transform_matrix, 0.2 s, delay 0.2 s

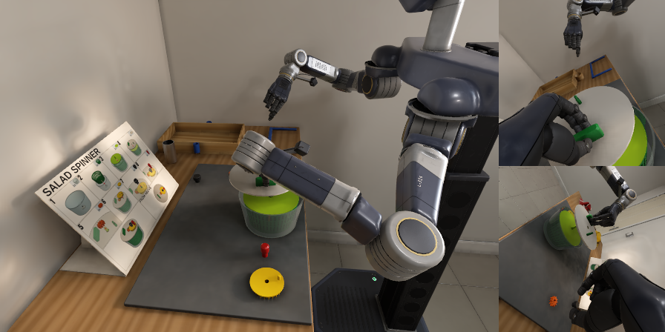R 457 -209 235, 45 7 -89, 1 100 8, 12, tips 15 28 125, 15 66 126, 6 43 74, -10 40 66, -22 38 59. L 451 178 202, -10 -26 -96, -21 95 -24, 9, tips 15 -35 124, 24 -59 125, 6 -59 126, -10 -43 56, -22 -42 50. Base. Camera 408 833 637, 11 -85 -51, -99 -12 -2
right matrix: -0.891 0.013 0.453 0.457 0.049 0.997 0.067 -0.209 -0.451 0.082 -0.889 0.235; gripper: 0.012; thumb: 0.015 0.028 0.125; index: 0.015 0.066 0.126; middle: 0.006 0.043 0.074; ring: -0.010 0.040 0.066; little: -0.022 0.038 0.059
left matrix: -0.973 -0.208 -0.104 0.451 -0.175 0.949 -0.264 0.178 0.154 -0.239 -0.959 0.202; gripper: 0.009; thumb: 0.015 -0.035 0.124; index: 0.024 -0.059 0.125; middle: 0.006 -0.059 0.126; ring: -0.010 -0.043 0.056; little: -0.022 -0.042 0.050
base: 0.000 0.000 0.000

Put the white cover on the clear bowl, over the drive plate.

right matrix: -0.891 0.013 0.454 0.457 0.049 0.997 0.067 -0.210 -0.451 0.081 -0.889 0.235; middle: 0.006 0.044 0.073; little: -0.021 0.038 0.059
left matrix: -0.987 0.009 -0.160 0.439 0.047 0.970 -0.240 0.184 0.153 -0.245 -0.958 0.182; gripper: 0.000; thumb: 0.015 -0.054 0.117; index: 0.022 -0.050 0.121; middle: 0.006 -0.048 0.121; little: -0.021 -0.041 0.051
